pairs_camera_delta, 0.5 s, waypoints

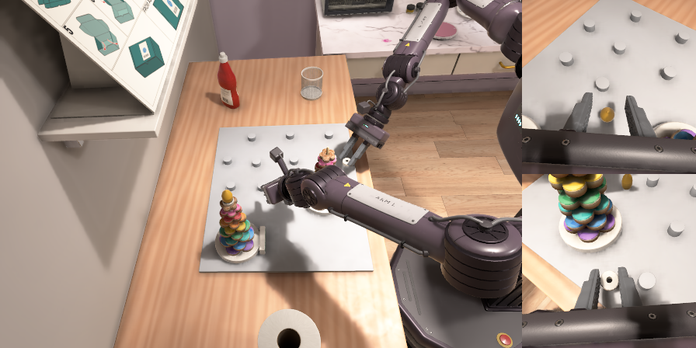R 250 -44 1047, -51 81 30, -61 -58 54, 23. L 35 28 977, -28 -1 96, 88 -41 25, 42. Camera 856, -7 -63 -77

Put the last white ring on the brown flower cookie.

R: position x=-31 y=-45 z=-100 rotation rx=+0.1 ry=+0.1 rz=-0.1 grip=-5 | L: position x=+0 y=+0 z=+0
